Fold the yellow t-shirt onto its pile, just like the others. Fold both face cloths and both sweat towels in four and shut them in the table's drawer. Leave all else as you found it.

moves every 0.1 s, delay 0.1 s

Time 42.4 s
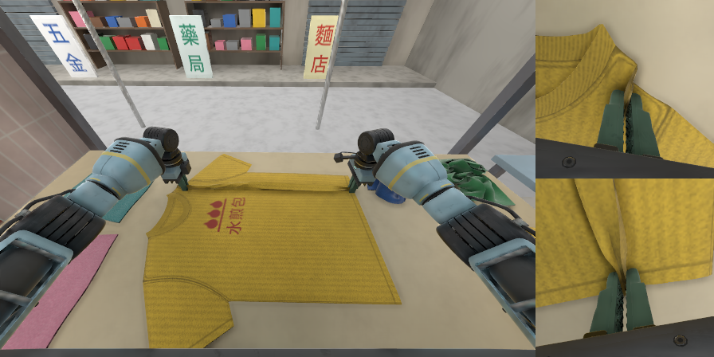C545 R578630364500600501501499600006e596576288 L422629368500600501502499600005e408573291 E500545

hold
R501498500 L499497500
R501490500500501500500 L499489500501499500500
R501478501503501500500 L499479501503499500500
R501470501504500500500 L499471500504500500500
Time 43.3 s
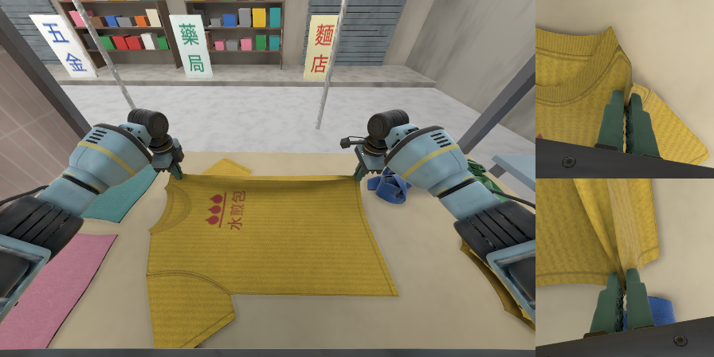C545 R578613364500600509502491600006e601572286 L421613367500600510501490600005e401570289 E500545

R501468503509500500500 L500468501509500500500
R501468503510500500500 L500467502509500500500
R500468503510500500500 L499468502509500500500
R500469504509500500500 L499469502509500500500
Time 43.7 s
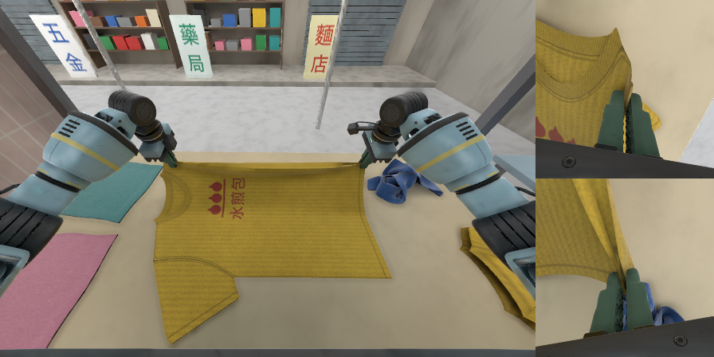C545 R578599366500597523501477597006e605569285 L421598368500597524501476597005e395568286 E500545

R500475503507500500500 L499475501508499500500
R500482502506500500500 L500482501506500500500
R500491502 L500491501
R501497501
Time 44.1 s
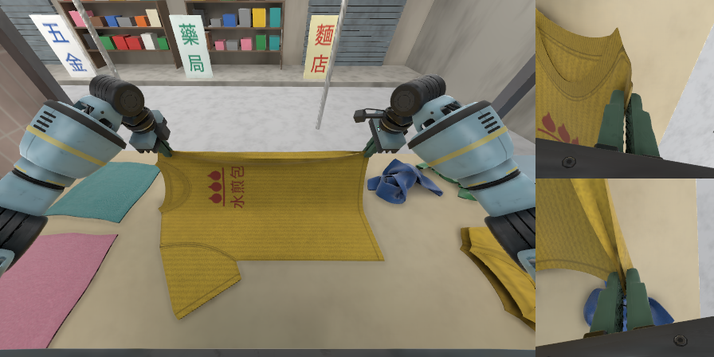C545 R578589367500594533501467594006e608567284 L421588369500594534501466594005e391566285 E500545

L500501500
hold
hold
hold
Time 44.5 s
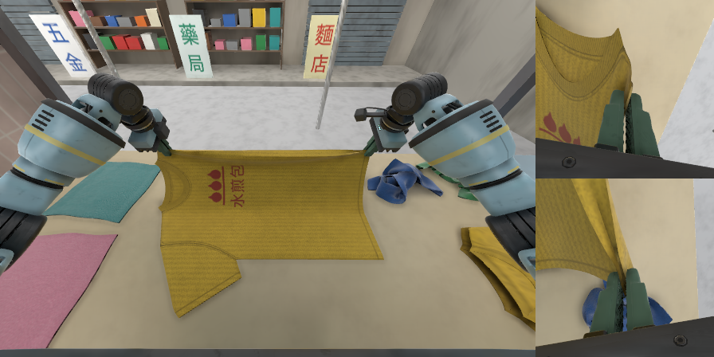C545 R578589367500594533501467594006e608566284 L421588369500594534501466594005e391566285 E500545

hold
R500498500 L500497500
R500490500501500500500e499492499 L500489500501500500500e501492499
R500479500e496483498 L500479500e504483498
R500470500502500500500e494476497 L499471500501500500500e507477498
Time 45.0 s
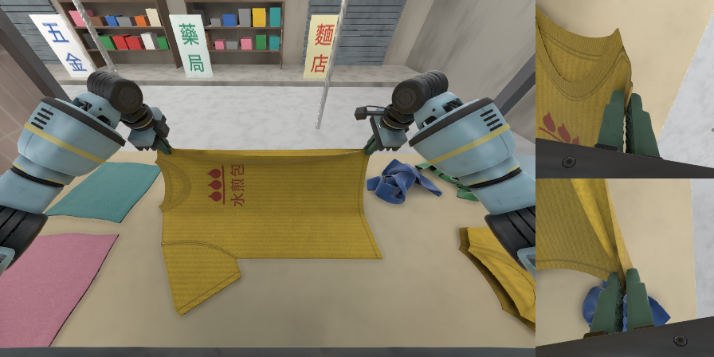C545 R578587368500594534501466594006e608567284 L421587370501594534501466594005e391567286 E500545

R500470500e493474497 L499470500501500500500e508475498
R500473500e493474496 L500473500e508475497
R500476500e493475495 L500477500e508475496
R500481500e493477494 L500481500e508476495
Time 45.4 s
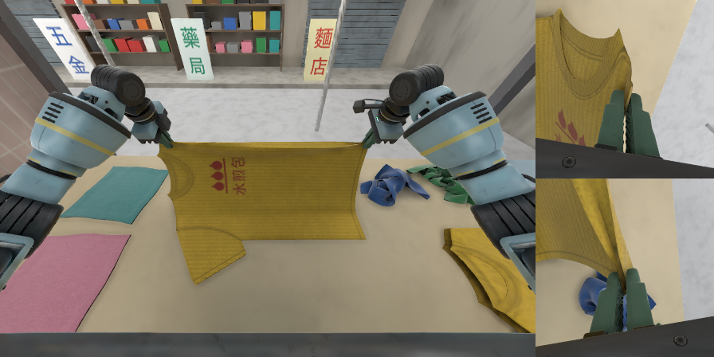C545 R578586374500594535501465594006e605568290 L421586376501593535501465593005e394567291 E500545

R501484500e492478493 L500483500e509477494
R500490500e490480492 L500490499e512480493
R500499500499500500500e488485493 L500500500499499500500e513486493
R500508500 L500508500498499500500e509496497
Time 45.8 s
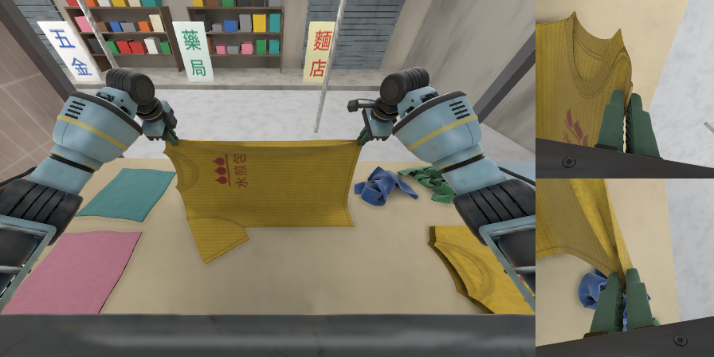C545 R579591384500594534501466594006e600567297 L421591386501594535500465594005e400567298 E500545

hold
hold
L500493500
R501496499500500500500
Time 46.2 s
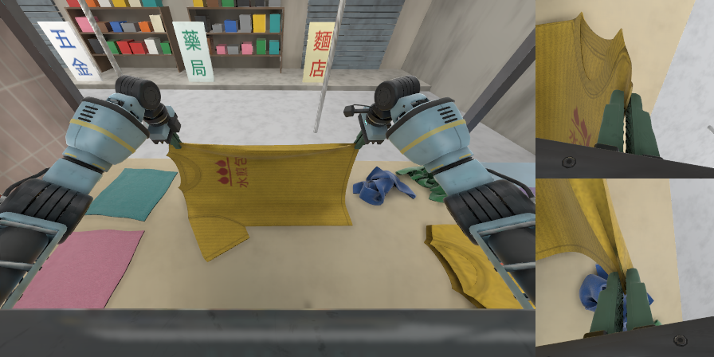C545 R578593384500594534501466594006e600569296 L421593386500594534500466594005e401568298 E500545

hold
hold
hold
hold
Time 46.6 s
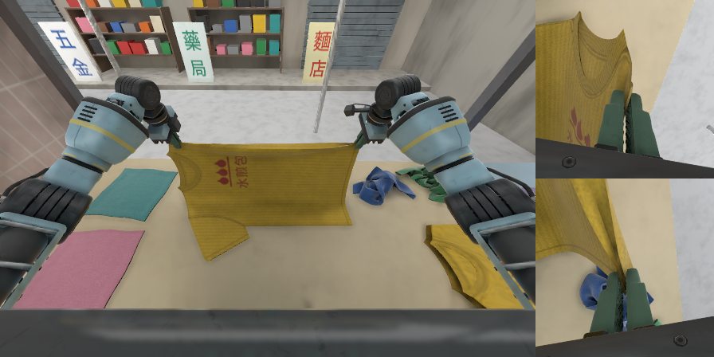C545 R579594384500594533501467594006e599568296 L421593386500594534500466594005e401568298 E500545

hold
hold
hold
hold
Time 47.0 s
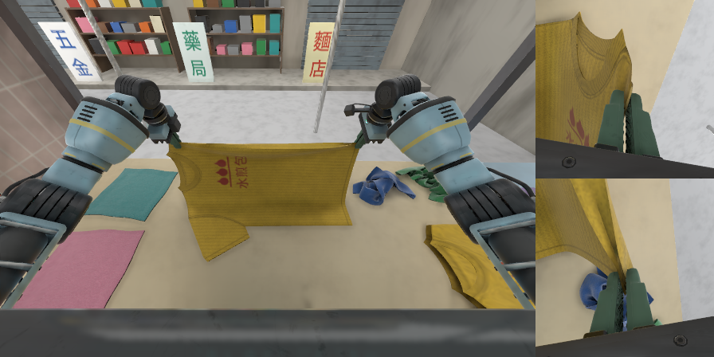C545 R579593384500594533501467594006e599568296 L421593386500594534500466594005e401568298 E500545

hold
hold
hold
hold
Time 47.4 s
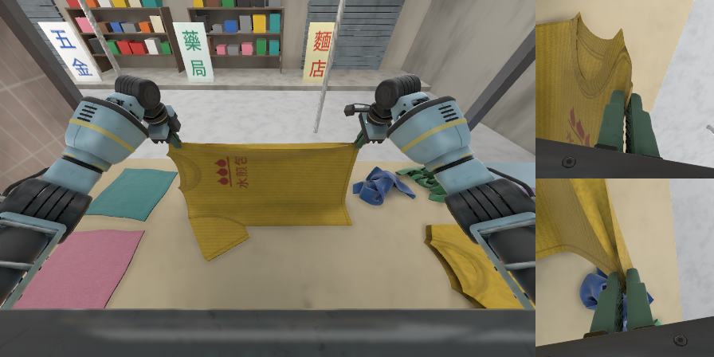C545 R579593384500594533501467594006e599568296 L421593386500594534500466594005e401568298 E500545

hold
hold
hold
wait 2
R500492502502500500500 L500492502502500500500
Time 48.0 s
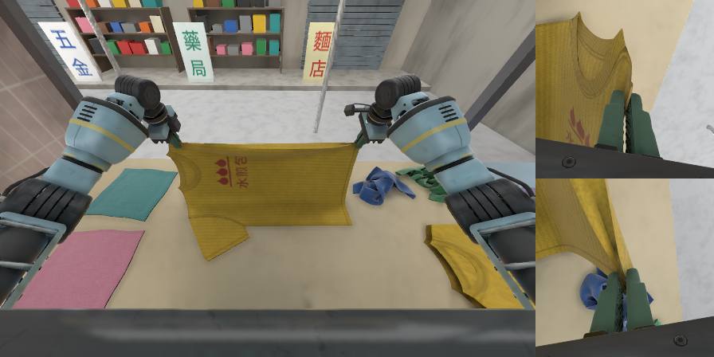C545 R579593384500594533501467594006e600568296 L421593386500594534500466594005e401568298 E500545

R500482503504500500500 L500482504504500500500
R500471505507500500500 L499472505506500500500
R500465507508500500500 L499466506508500501500
R501462508509501499500 L499462508509500501500
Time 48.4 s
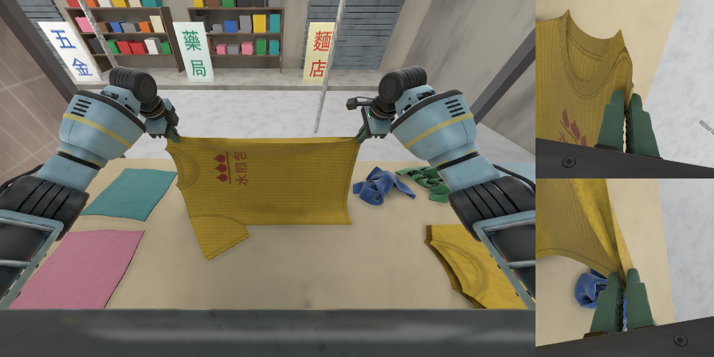C545 R578584386500592540501460592006e600565297 L421584388500592540500460592005e400565298 E500545

R500463508509500499500 L499463508509500500500
R500463508509500500500 L500463508509500500500
R500461507509500500500 L500462507509500500500
R501462507509500500500 L500462507509501500500
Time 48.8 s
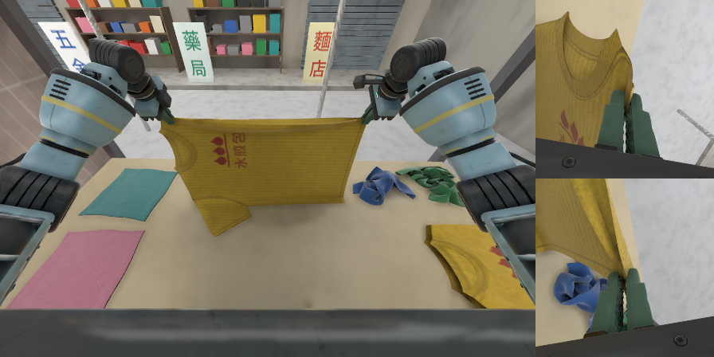C545 R579570389501587550501450587006e601561298 L421570391500586551501449586005e400561299 E500545

R501462507509500500500 L499462507509500500500
R500462508509500500500 L500463508509500500500
R500461508509500500500 L500462508509500500500
R500461507509500500500 L500462507509500500500
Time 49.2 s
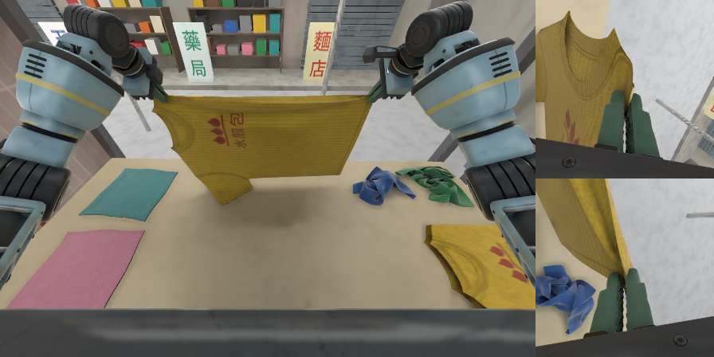C545 R579551393500578562501438578006e600552299 L421551395501578563501437578005e400553301 E500545

R500462507510500499500 L500462507509500500500
R500462507510500499500 L500462507509500500500
R500463507509500500500 L500463507508500500500
R500469506507500500500 L500470506507500500500
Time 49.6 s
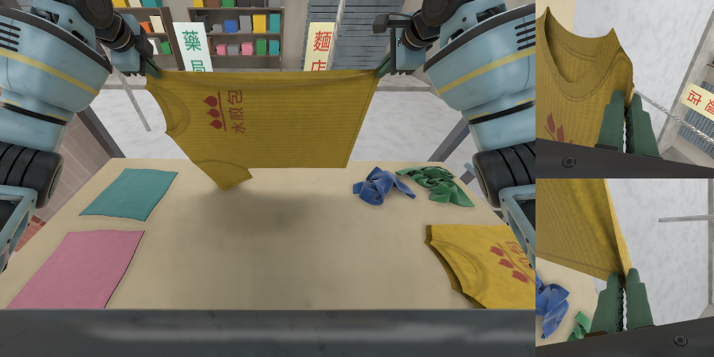C545 R579537395501570571501429570005e599547300 L421537397501570572501428570005e401548301 E500545

R501478504505500500500 L500479504505500500500
R501489502503501500500 L500489502503500500500
L500495501
R499500500
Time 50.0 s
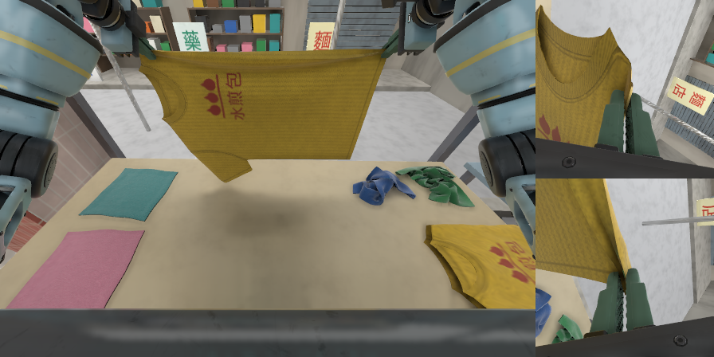C545 R579527397501565576501424565005e597543301 L422527399501564577501423564005e403543302 E500545

hold
R500499500 L500500499
hold
hold
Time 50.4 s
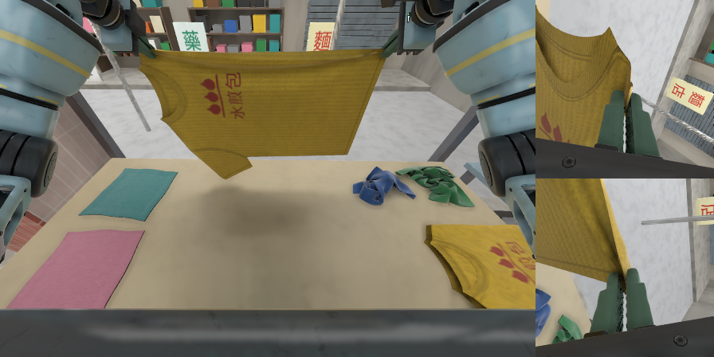C545 R579527397501565576501424565005e597543301 L422527399501564577501423564005e403543302 E500545

hold
hold
hold
hold
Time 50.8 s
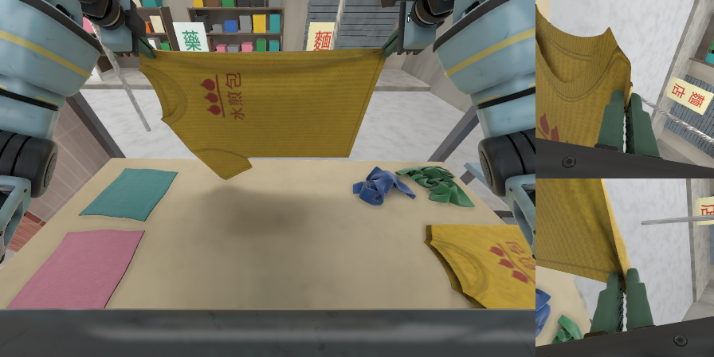C545 R579527397501565576501424565005e597543301 L422527399501564577501423564005e403543302 E500545

hold
hold
hold
hold
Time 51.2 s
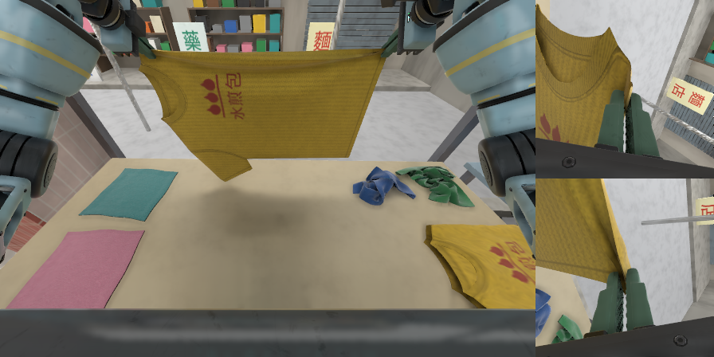C545 R579527397501565576501424565005e597543301 L422527399501564577501423564005e403543302 E500545

hold
hold
hold
hold
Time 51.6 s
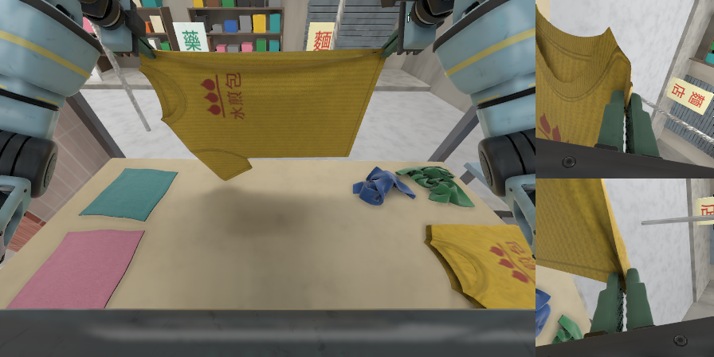C545 R579527397501565576501424565005e597543301 L422527399501564577501423564005e403543302 E500545

hold
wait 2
R500506495 L500505496
R500512490499499500500 L500512490499500500500
R501520486498499500500 L499520484497500500500
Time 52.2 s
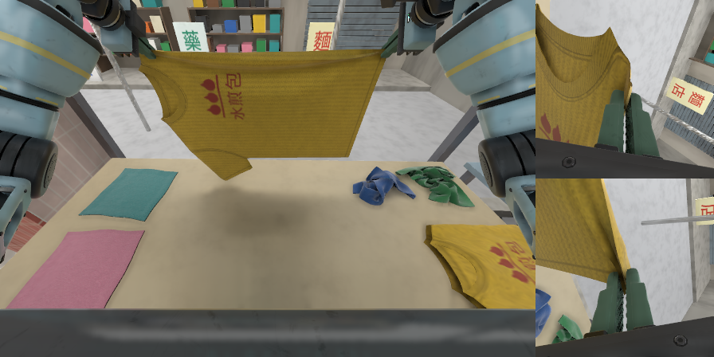C545 R578528397501565576501424565005e598544300 L422528398501564577501423564005e402544302 E500545

R500523481497500500500 L499523480497499500500
R500527479496500500500 L499526478496499500500
R500526478496500500500 L499526478495500500500
R500526477495500500500 L499526477495500500500
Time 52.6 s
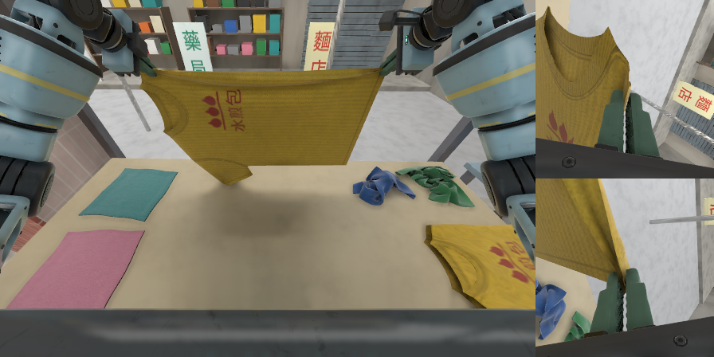C545 R579539388501568573501427568005e605555296 L421539389500568573501427568005e395555297 E500545

R500526477495500500500 L500526477495500500500
R500526477495500500500 L500525476495500500500
R500526476495500500500 L499526476495500500500
R500525476495500500500 L499526476495500500500
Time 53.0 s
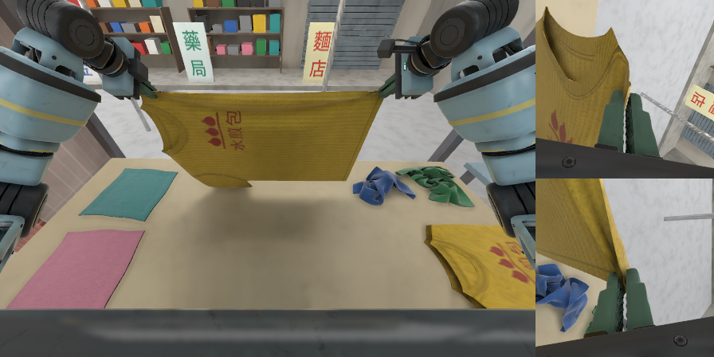C545 R578550378500573568501432573005e611562291 L421550379501573568501432573005e389563292 E500545

R500525476495500500500 L500525476495500500500
R500525476495500500500 L499524476495500501500
R500525476495500500500 L500524476495500500500
R500525476495500500500 L500525476495500500500
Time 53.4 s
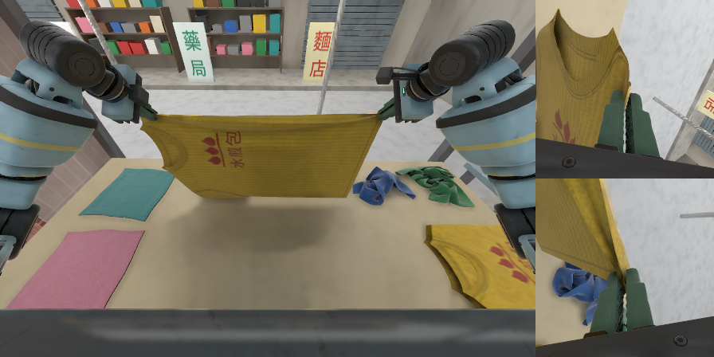C545 R578561367501578563501437578005e616569285 L421561369500578563501437578005e384569286 E500545

R500525476494500500500 L499525476494500500500
R500524476494500500500 L499524476494500500500e488507485
R500524476494500500500e514502485 L499524475494500500500
R500524476494500500500e517497483 L500524475494500500500
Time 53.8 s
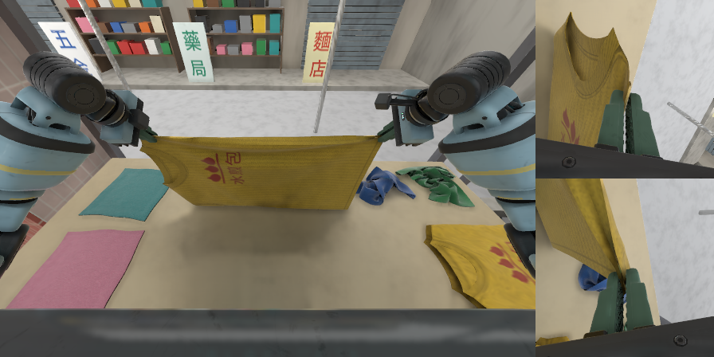C545 R578571358500582557501443582005e619573280 L421571359500582557501443582005e380572281 E500545

R500524475493500500500e514500484 L500524475494500500500
R500524475493500500500 L500523475494500500500e486499483
R500525475494500500500 L500524475494500500500e485496482
R500524475494500500500 L500524475494500500500e488499483
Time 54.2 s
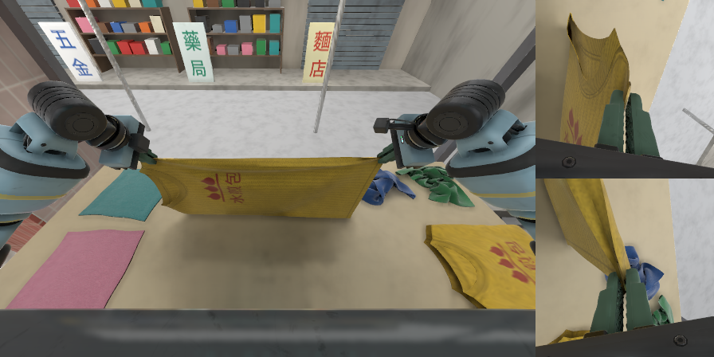C545 R578583346500587549501451587005e626574271 L421583347500587549501451587005e373574272 E500545

R500523475494500500500 L500523476494500500500
R500519480495500500500 L500519480495501500500
R500513486496500500500 L500513485496501500500
R500506493 L499507493
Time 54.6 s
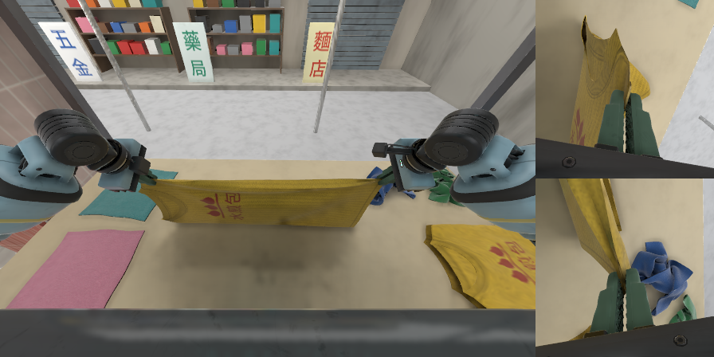C545 R578591337500590543501457590005e629576266 L421591338501590543501457590005e370575267 E500545

R500502498 L499502498
hold
hold
hold
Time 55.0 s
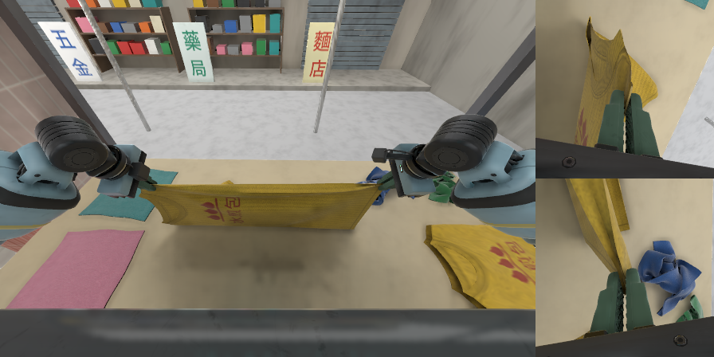C545 R578593335500591541501459591005e629576265 L421593336501591541501459591005e369575265 E500545

hold
hold
hold
hold
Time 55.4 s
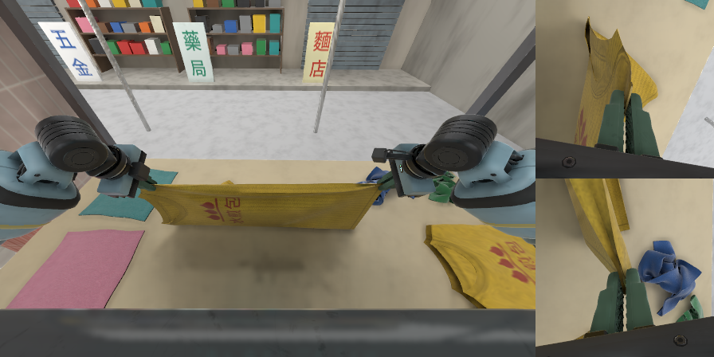C545 R578593335500591541501459591005e629576265 L421593336501591541501459591005e369575265 E500545

hold
hold
hold
hold
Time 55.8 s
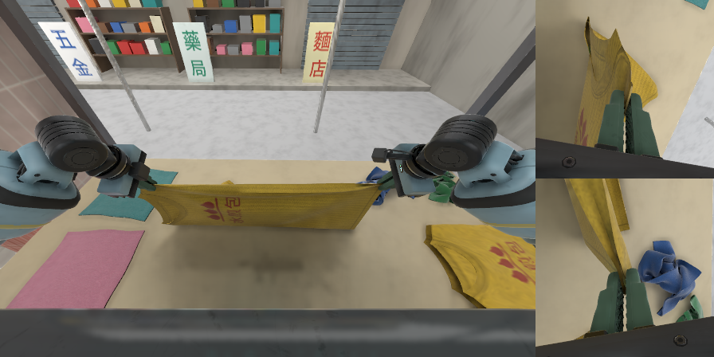C545 R578593335500591541501459591005e629576265 L421593336501591541501459591005e369575265 E500545

hold
hold
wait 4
R500505495499500500500 L500504495498499500500
R500510490498500500500 L500510490497499500500
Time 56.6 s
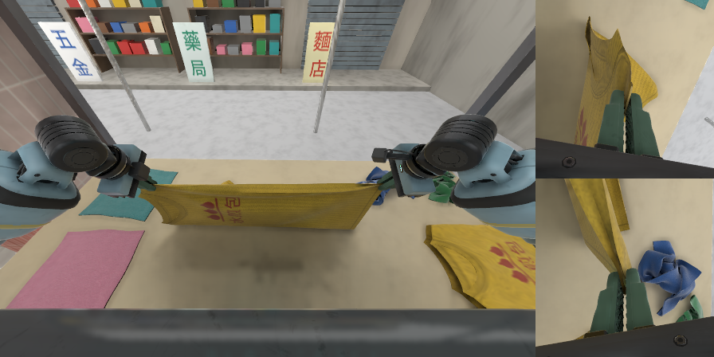C545 R578593335500591541501459591005e630576265 L421593336501591541501459591005e369576265 E500545

R500516484497500500500 L500516484497500501500
R500519480495500500500 L500519480496500501500
R500521478495500500500 L500521478495500500500
R501522478495500500500 L500522478495500500500
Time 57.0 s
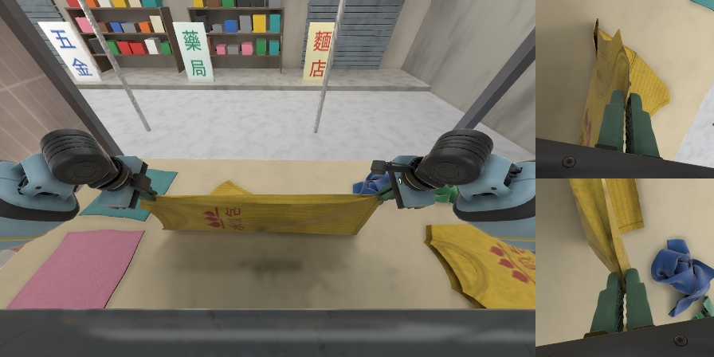C545 R578600329500593537501463593005e631577261 L421599330500593537501463593005e367576262 E500545

R501522478495500500500 L500522478495500500500
R500522477495500500500 L500521478495500500500
R499522477495500500500 L500521478494500500500
R500521478495500499500 L500521478494500500500
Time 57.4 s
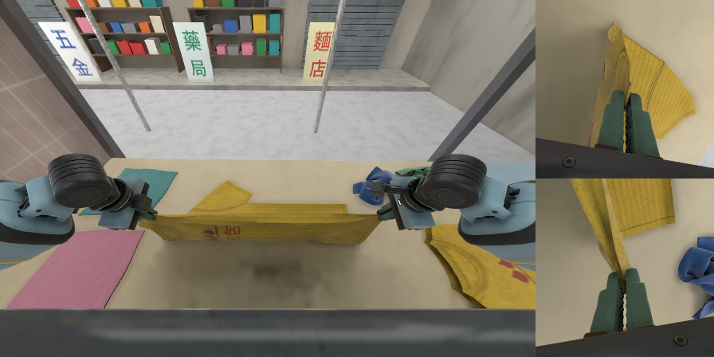C545 R578609319500595530501470595005e634578254 L421609320500595530501470595005e365577255 E500545

R500521478494500499500 L500521478495500500500
R500521478494500500500 L499520478495500500500
R500521477495500500500 L499520477495500500500
R501521477495500500500 L500520477495500500500
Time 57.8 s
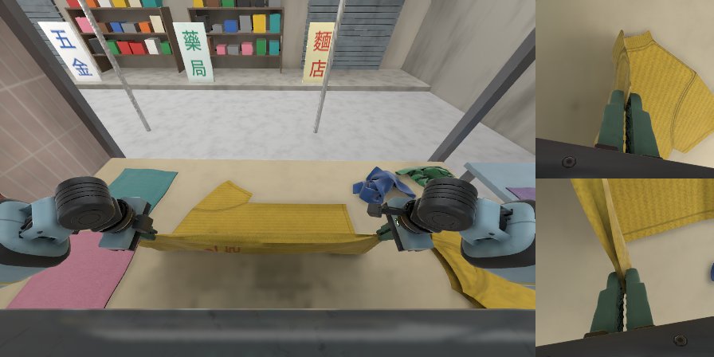C545 R578619309501597522501478597005e636578248 L421618311500598522501478598005e362576249 E500545

R500521477495500500500 L500521477495500500500
R500521478496500500500 L500521478496500500500
R500521478497500500500 L500521478497500500500
R500521477496500500500 L500521477496500500500
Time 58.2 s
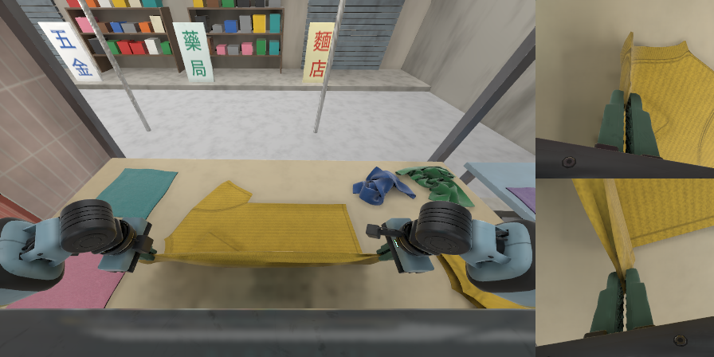C545 R578628299501599516501484599005e638577243 L421628301500599515501485599005e360575244 E500545

R500521477496500500500 L500521477496500500500
R500520478496500500500 L499520478497500500500
R500520477496500500500 L499520477497500500500
R501520476497500500500 L500520477496500500500
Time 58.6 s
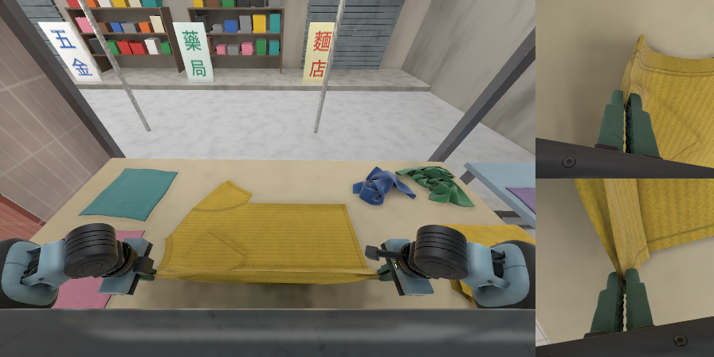C545 R577638288500599510501490599005e640576237 L420638290500600510501490599005e359574238 E500545

R500520476497500500500 L500519476496500500500
R500519476496500500500 L500518476496500501500
R500518475495499500500 L500518476496500500500
R500516476496499500500 L500517476496500500500
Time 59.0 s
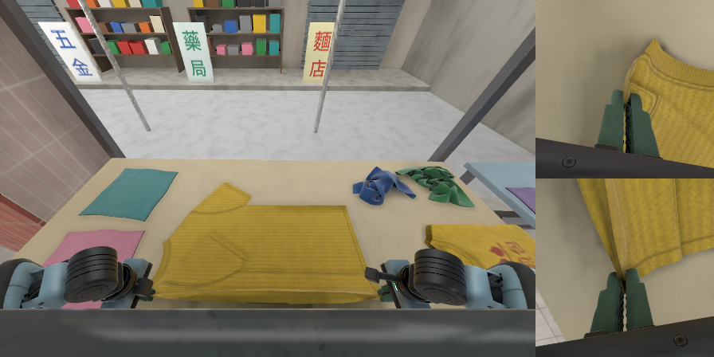C545 R577647277500600505501495600005e641575233 L420646279499600504501496600005e358573235 E500545

R500513480497500500500 L500513479497500500500
R501509485497500500500 L500508485498500500500
R501505492 L500504492498500500500
L499502498
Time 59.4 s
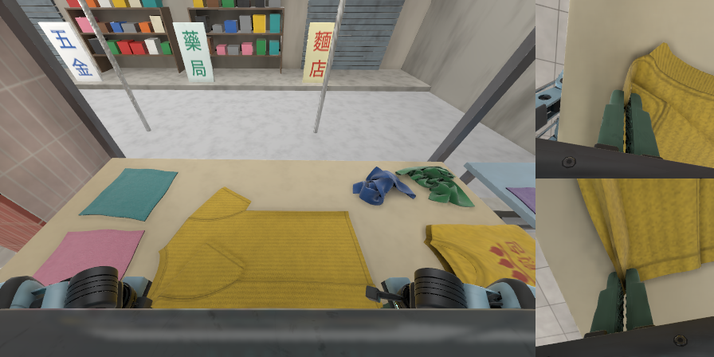C545 R577652270500600501501499600005e641575231 L420651272500600500501500600005e358573233 E500545

hold
hold
hold
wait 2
R500499499500500500540 L500499499500500500540
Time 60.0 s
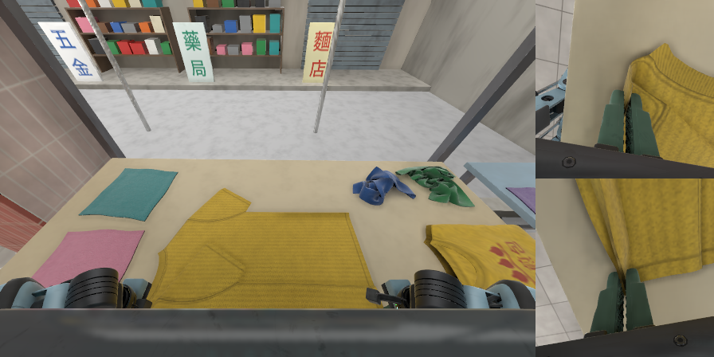C545 R577652270500600500501500600005e641575231 L420652271500600499501501600005e358573233 E500545

R499499498500500500540 L500499498500500500540
R499499498500500500536 L500499498500500500540
R499499498 L500499498500500500529
R500499499
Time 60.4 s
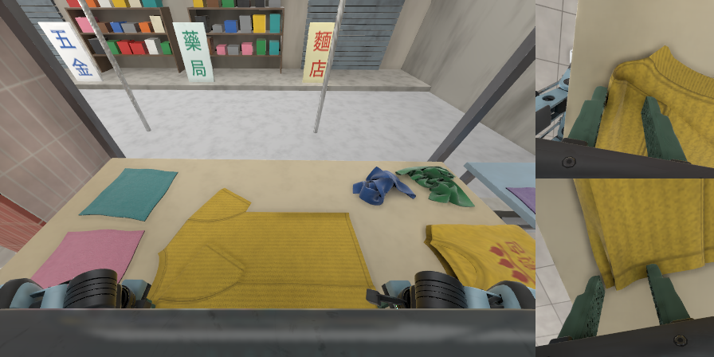C545 R577652269500600500501500600050e641575231 L420651270500600499501501600043e358573233 E500545

hold
hold
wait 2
R500489500 L500489501
R500480501 L500478501
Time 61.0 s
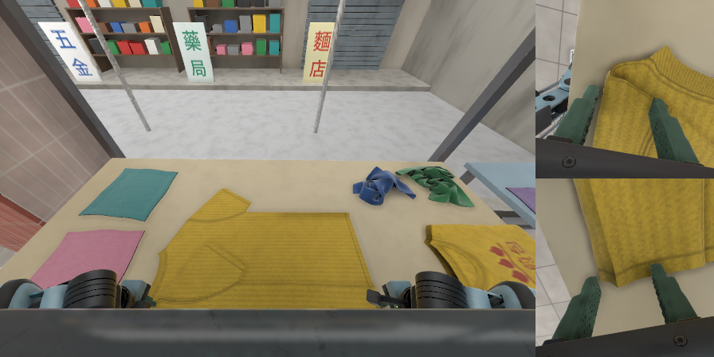C545 R577651269500600500501500600050e641575231 L420651270500600499501501600051e358572233 E500545

R501484502 L500477502
R500494501 L500488502
hold
hold
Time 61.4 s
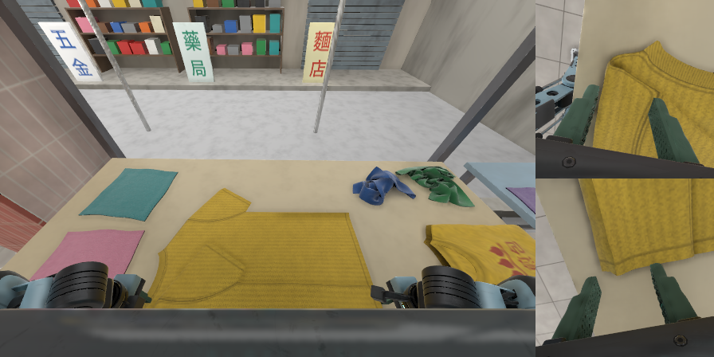C545 R577645269500600500500500600050e642571231 L420643271500600499501501600051e356568233 E500545

hold
R500504499499500500500 L500504499499500500500
R501515495496500500500e500512502 L500515495497500500500e500512502
R501528488493500500500e500522505 L500529489493500500500e500522505
R499536483491500500500e500527506 L500537484491500500500e500527507
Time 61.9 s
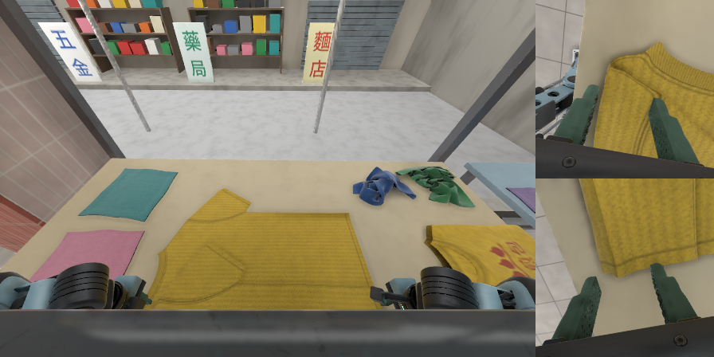C545 R577648264500600495501505600050e642574229 L420646266500600495501505600051e357571231 E500545

R500532486493500500500e500524505 L500532486493500500500e500524505
R500532485493500500500e500523504 L500525489495500500500e499520505
R501501502500500500500 L500500502500500500500
hold
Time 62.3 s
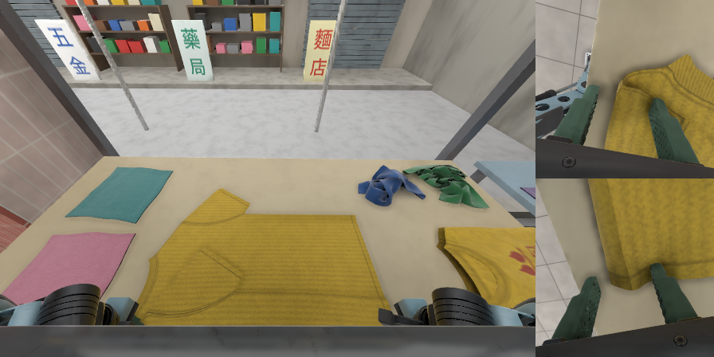C545 R577646257500600493501507600050e643570226 L420646258500600491501509600051e356567228 E500545

hold
hold
L500501500
hold
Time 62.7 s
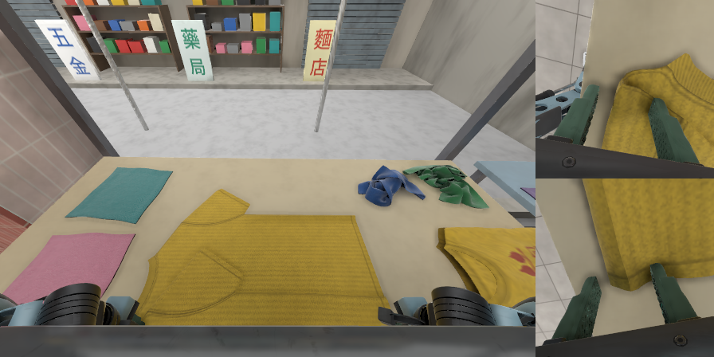C545 R577646258500600494501506600050e643569226 L420646259500600491501509600050e356567227 E500545

hold
R500500499496500500500 L500499500497500500500
R501497499493500500500 L499496500494500500500
R503491503489500500500 L497490503491500500500
R507484507487500500500 L496484508489500501500
